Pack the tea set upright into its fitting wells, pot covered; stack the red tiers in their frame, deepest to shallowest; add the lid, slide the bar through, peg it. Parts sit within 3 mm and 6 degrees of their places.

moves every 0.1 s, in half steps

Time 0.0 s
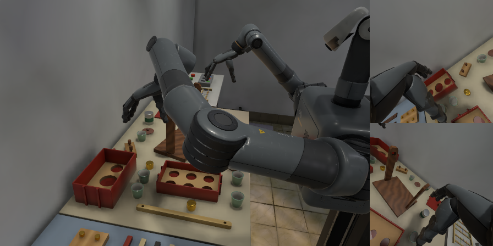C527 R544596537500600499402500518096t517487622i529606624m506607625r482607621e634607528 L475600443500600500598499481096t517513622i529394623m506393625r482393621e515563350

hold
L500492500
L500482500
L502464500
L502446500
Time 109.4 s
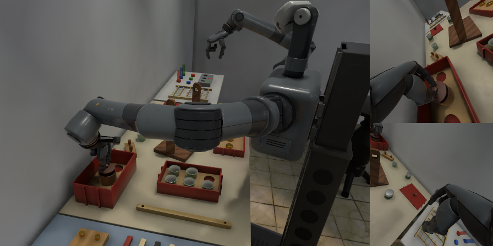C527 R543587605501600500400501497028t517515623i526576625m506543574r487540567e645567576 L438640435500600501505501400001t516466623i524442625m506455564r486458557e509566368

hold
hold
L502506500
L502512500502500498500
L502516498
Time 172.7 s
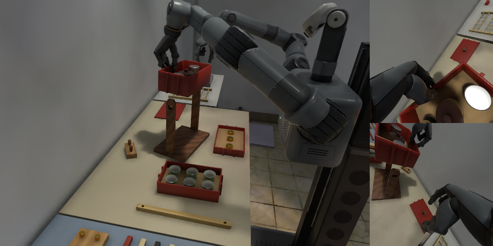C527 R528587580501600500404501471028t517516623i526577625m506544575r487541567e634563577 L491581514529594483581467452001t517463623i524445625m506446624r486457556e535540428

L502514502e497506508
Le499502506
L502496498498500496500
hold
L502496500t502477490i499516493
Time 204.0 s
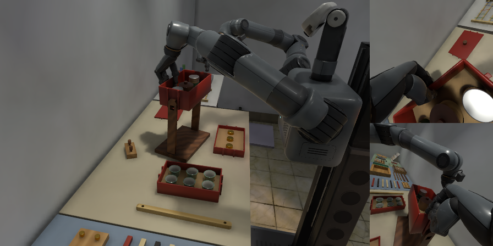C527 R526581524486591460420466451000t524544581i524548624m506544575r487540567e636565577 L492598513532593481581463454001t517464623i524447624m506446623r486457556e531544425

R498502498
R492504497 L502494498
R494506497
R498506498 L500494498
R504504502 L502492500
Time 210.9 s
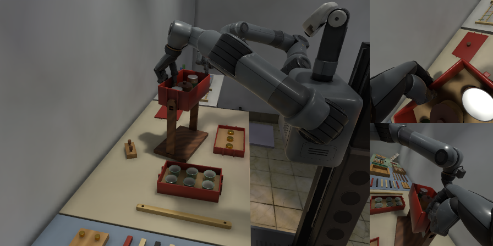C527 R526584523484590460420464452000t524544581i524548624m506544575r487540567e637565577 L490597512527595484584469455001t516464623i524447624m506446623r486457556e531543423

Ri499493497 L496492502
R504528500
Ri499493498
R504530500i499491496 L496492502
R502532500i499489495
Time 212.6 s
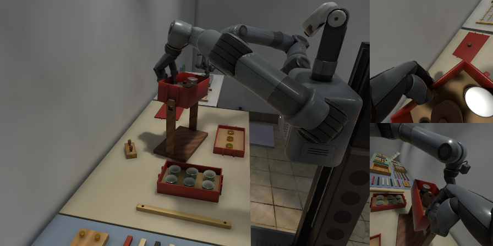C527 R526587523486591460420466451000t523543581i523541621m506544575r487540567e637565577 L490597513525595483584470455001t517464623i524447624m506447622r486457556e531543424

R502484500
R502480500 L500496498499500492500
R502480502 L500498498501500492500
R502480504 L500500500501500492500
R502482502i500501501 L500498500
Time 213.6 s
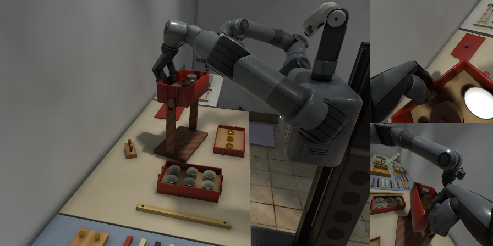C527 R526581524486591460420466451000t523544581i523547624m506544575r487540567e636564577 L489596513531594485582465454000t516465623i524448623m506448622r486457556e530545424

R502500500
hold
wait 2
R502498502
R503494514 L502494498
R506490526
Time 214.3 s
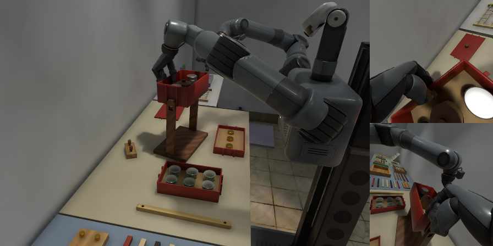C527 R527580525486591460420466451000t523544581i523547624m506544575r487540567e637565577 L489596513531594485582465454000t516465623i524448623m506448622r486457556e530545424

R507488540502502498500 L502492498500500500500e507494493
R507488552504504498500 L502490498e507492493
R503494562512510495500 Le504494496
R500504572519516490500 L500492500498500498500
R497510581521518486500
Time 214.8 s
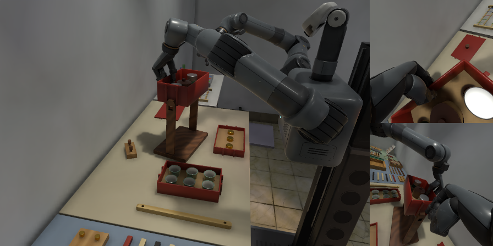C527 R528579541487594469415473455000t523544581i523547624m506544575r487540567e638565577 L489595513530594486582467454000t516465623i524448623m506448622r486457556e531543424

R495512583523520486500 L502496498500500498500
R495512585525520488500e488500503
R497510585525520488500e488498503
R497510579523520488500
R496510571521518488500 Lt502477491m500511494
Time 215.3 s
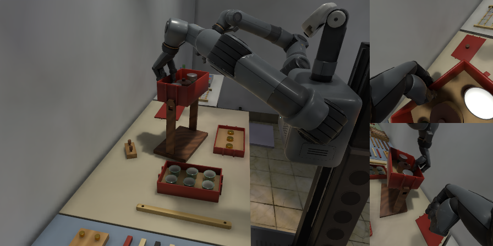C527 R526583565496599491406493468000t523544581i523547624m506544575r487540567e636564577 L489595513530594486583467454000t516465623i524448623m506448622r486457556e531544423

R499508554517514490500
R499504534512510495500
R501502516 L502496500
hold
R502498500502500500500
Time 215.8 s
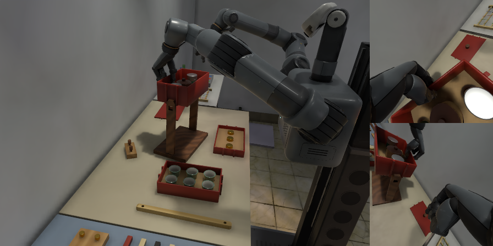C527 R526584574500600499403500475000t523544581i523547624m506544575r487540567e634563577 L489595513530594486583467454000t516465623i524448623m506448622r486457556e531544423

hold
hold
L502498498498500500500
L502500498498498502500
L502504498
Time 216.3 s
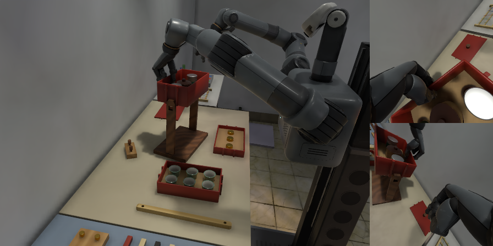C527 R526584575500600500403500475000t523544581i523547624m506544575r487540567e634562577 L489595513529595486583468455000t516465623i524448623m506448622r486457556e531543423

L502508498500500500500
hold
L502502500
L502500500500500500500
hold
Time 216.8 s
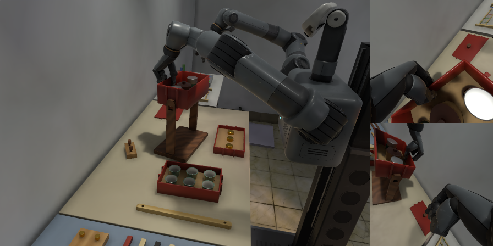C527 R526584575500600500403500475000t523544581i523547624m506544575r487540567e634562577 L490598513528595487584469455000t516465623i524448623m506448622r486457556e531544422

hold
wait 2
L502496498
L502494496
hold
hold
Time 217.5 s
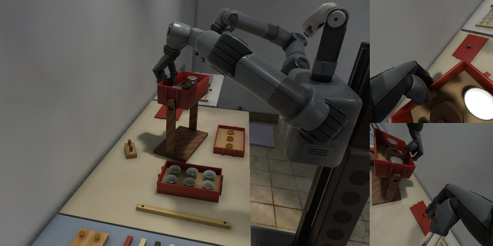C527 R526584575500600500403500475000t523544581i523547624m506544575r487540567e634562577 L490597513527595487584470455000t516465623i524448623m506448622r486457556e531543422

hold
L502502500
R500498498 L502508500498500498500
L502514500
R502500500 L502514500
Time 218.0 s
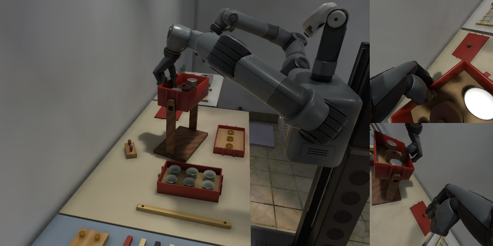C527 R526584574500600500403500475000t523544581i523547624m506544575r487540567e634562577 L490600513527595486584470455000t516465623i524448623m506448622r486457556e530544422

R502500500 L502508500
Lt503476491i499517492m500510495
hold
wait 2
L500502500
L500508500
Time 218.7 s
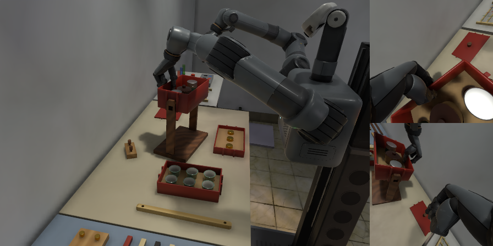C527 R526584574500600500403500475000t523544581i523547624m506544575r487540567e634562577 L490602513527595486584470455000t516465623i524448624m506448622r486457556e530545422

L502514498
L502516498e500502500
L500518498e500504502
L502514500e500504504
L502506500
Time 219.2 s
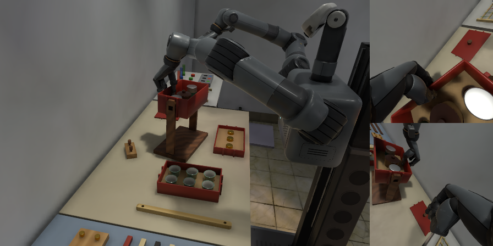C527 R526584574500600500403500475000t523544581i523547624m506544575r487540567e634563577 L490607513527595486584470455000t516465623i524448624m506448622r486457556e529546422

hold
hold
hold
hold
L500506498500500496500
L500514498
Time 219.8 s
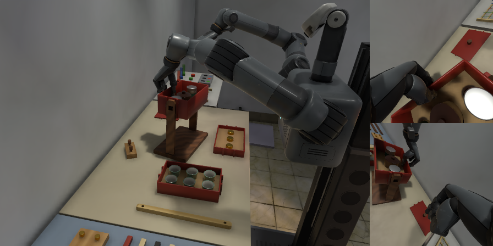C527 R526584575500600500403500475000t523544581i523547624m506544575r487540567e634563577 L490609513528595487584469455000t516465623i524448624m506448622r486457556e529546422

L500526498
L502536500
L502542500
L502542500
L502538498
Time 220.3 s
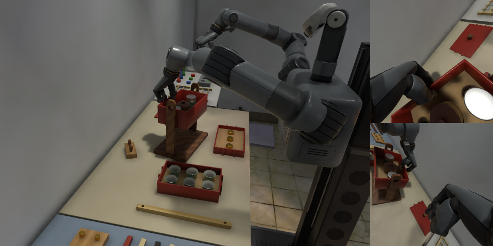C527 R526584575500600500403500475000t523544581i523547624m506544575r487540567e634563577 L490620513528595487584469455000t516465623i524448624m506448623r486457556e527551422

L502530498e498506502
L502516498
L502502500
hold
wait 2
L500504500
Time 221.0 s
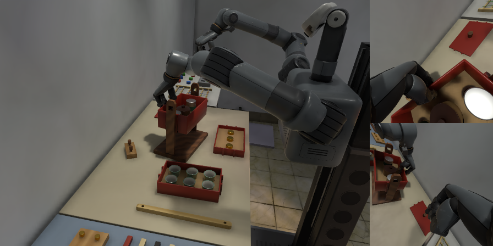C527 R526584575500600500403500475000t523544581i523547624m506544575r487540567e634562577 L490623513528595487584469455000t516465623i524448624m506448623r486457556e527551422

L500514500
L502526498
L500536500
L500542500
L502542498
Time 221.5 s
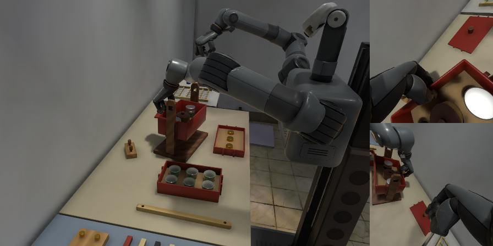C527 R526584574500600500403500475000t523544581i523547624m506544575r487540567e634562577 L490632513528595487584469455000t516465623i524448624m506448622r486457556e525556423

L502536500
L500530500e501510506
L500516498
hold
hold
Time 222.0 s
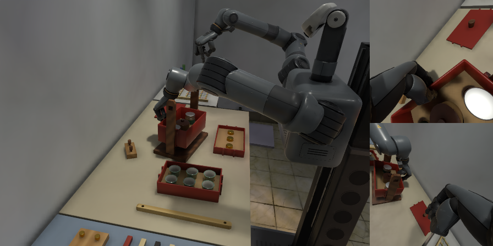C527 R526584575500600500403500475000t523544581i523547624m506544575r487540567e634563577 L490640513528595487584469455000t516465623i524448624m506448623r486457556e525558424

hold
hold
L502506500
L502516500
L500524500
L500526500
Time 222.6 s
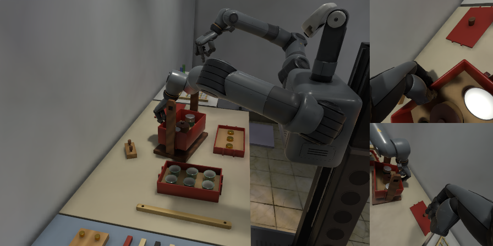C527 R526584574500600500403500475000t523544581i523547624m506544575r487540567e634563577 L490643513528595487584469455000t516465623i524448624m506448623r486457556e524560425

L502522498
L502514498
L502510500
L500510500t503475490m500509495
hold
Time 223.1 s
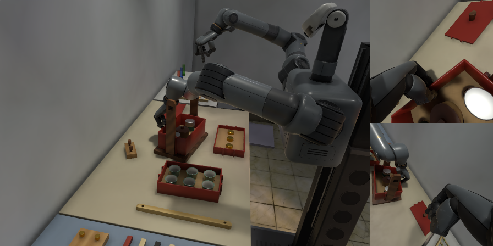C527 R526584574500600500403500475000t523544581i523547624m506544575r487540567e634563577 L490649513528595487584469455000t516465623i524448624m506448622r486457556e524563426

hold
hold
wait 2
L502500498500500500500t501487496i499508497m500505498
Lt500501500i500501500m500501500
Li500499500m500499500
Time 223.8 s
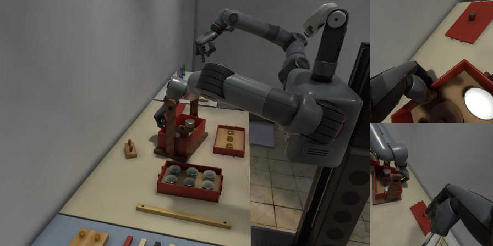C527 R526584574500600500403500475000t523544581i523547624m506544575r487540567e634563577 L490648513527595487584470455002t516466624i524447624m506448623r486457556e524562425

Lt500501500i500499500m500498500
Lt500501500i500498500m500497500
Lt500502500i500498500m500497500
Lt500506500i501489501m500492501r500502504
Lt500504500i501488500m500492501r500503506
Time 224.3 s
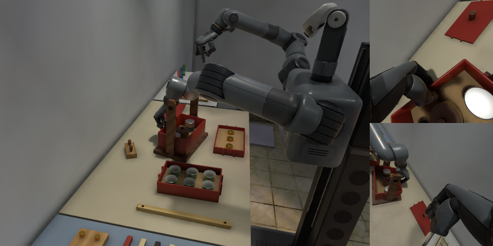C527 R526584574500600500403500475000t523544581i523547624m506544575r487540567e634563577 L490649513528595487584469455010t516469624i524443624m506443623r486457557e524563426

Li501492500m500493501r500502507
Lt501500500i500498500r500501506
L500496500i500501500m500498501r500500504
L500482500r500500503
L500464500
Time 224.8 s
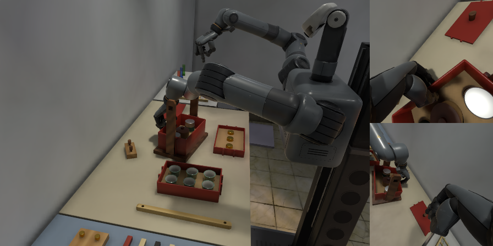C527 R526584574500600500403500475000t523544581i523547624m506544575r487540567e634563577 L490647513528595487584469455019t517471624i525435625m506435625r487460566e524562425

L500436500e507468491
L500410500500502500500t500502500i500497500m500497500e511456489
L502396500500508500500t500503500e513456485
L502392500500514500500e511462485
L500392500500522500500t500501500e511468487
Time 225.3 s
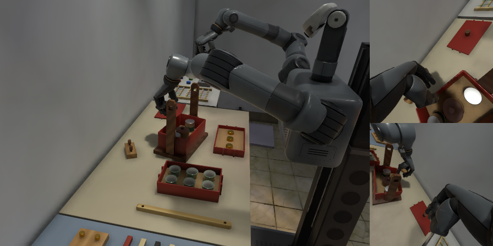C527 R526584574500600500403500475000t523544581i523547624m506544575r487540567e634563577 L490623513527595486581470450025t517474624i525433625m506433625r487460567e526552422

L500392498500526500500e511470489
L503394492498530500500e511474487
L508396481498532500500e508474481
L514410459500534498500e506474459
L521426436500536498500
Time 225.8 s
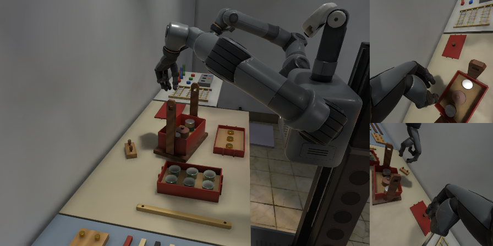C527 R526584575500600500403500475000t523544581i523547624m506544575r487540567e634563577 L491595508521595478564470429025t517474624i525432625m506432625r487460567e529544415

L525452416500534500500
L530474403500532500500
L531492397498530498500
L531500395498528498500e517502400
L533506397498528498500e526506401
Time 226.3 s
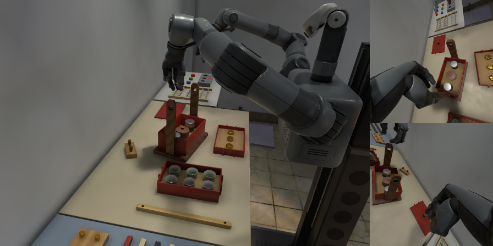C527 R526584574500600500403500475000t523544581i523547624m506544575r487540567e634563577 L499588482513596473539471413025t517474624i525432625m506432625r487460567e531542388

L533510399498528498500e528514407
L532526403498532498500e529522413
L528546411498534498500e527528423
L522572432498536498500e519532440
L514592455498534498500e509534461
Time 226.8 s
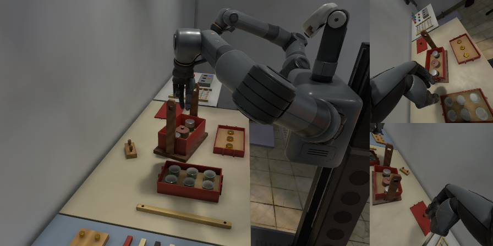C527 R526584574500600500403500475000t523544581i523547624m506544575r487540567e634562577 L506597457503595470511470405025t517474624i525432625m506432625r487460567e539549365

L508604477498532498500e496536478
L505610492500530498500e485538493
L502610498500528500500e480536502
L502608498500526500500e478538506
L502602498500516500500e480538506
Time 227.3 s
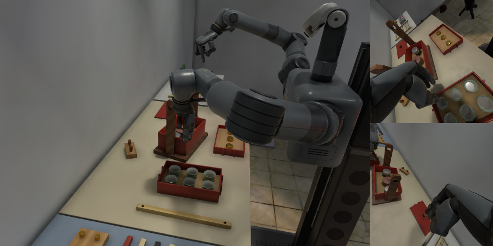C527 R526584574500600500403500475000t523544581i523547624m506544575r487540567e634562577 L507627454496595470483470406025t517474624i525432625m506432625r487460567e535559364

L500594498e484534505
L500574498
L500548500
L502522500
hold
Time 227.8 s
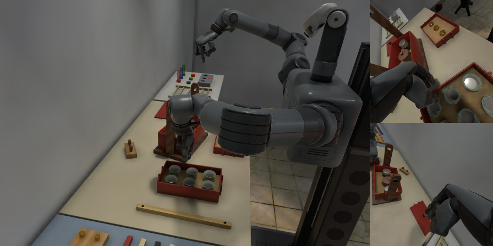C527 R526584574500600500403500475000t523544581i523547624m506544575r487540567e634563577 L507644454495595470481470407025t517474624i525432625m506432625r487460567e532565365

L500500500
L500500500
hold
hold
L500512500
L500524500500502500500
